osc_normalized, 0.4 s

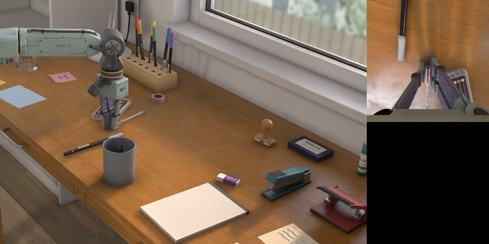R 543 504 17, 0 0 -100, -84 54 0, 10. Camera 860 -1062 838, -6 89 -45, 99 9 5

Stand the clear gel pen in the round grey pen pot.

[0.004, -0.020, 0.091, -0.002, 0.000, 0.028, 1.00]
